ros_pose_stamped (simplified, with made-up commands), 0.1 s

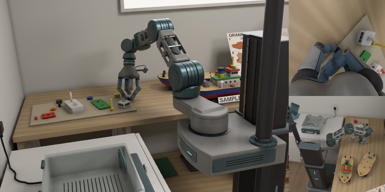R 263 -517 24, 14 33 -93, 99 2 16, 13, tips 0 -16 157, -23 0 97, 0 16 158, 14 0 130. Base. Camera 548 1013 557, -22 -92 -32, -97 25 -4
pose: {position: {x: 0.2631, y: -0.5173, z: 0.0240}, orientation: {x: -0.680, y: -0.711, z: -0.171, w: 0.062}}
gripper: {position: 0.0126}
thumb: {thumb_x: 0.0000, thumb_y: -0.0157, thumb_z: 0.1572}
index: {index_x: -0.0230, index_y: 0.0000, index_z: 0.0971}
middle: {middle_x: 0.0000, middle_y: 0.0159, middle_z: 0.1577}
ring: {ring_x: 0.0142, ring_y: 0.0000, ring_z: 0.1300}
base: {forward: 0.0000, left: 0.0000, turn_left: 0.000}

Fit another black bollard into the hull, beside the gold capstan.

pose: {position: {x: 0.2621, y: -0.5169, z: 0.0220}, orientation: {x: -0.674, y: -0.713, z: -0.192, w: 0.039}}
gripper: {position: 0.0127}
thumb: {thumb_x: 0.0000, thumb_y: -0.0152, thumb_z: 0.1572}
index: {index_x: -0.0238, index_y: 0.0000, index_z: 0.0983}
middle: {middle_x: 0.0000, middle_y: 0.0162, middle_z: 0.1579}
ring: {ring_x: 0.0170, ring_y: 0.0000, ring_z: 0.1278}
base: {forward: 0.0001, left: 0.0000, turn_left: 0.000}
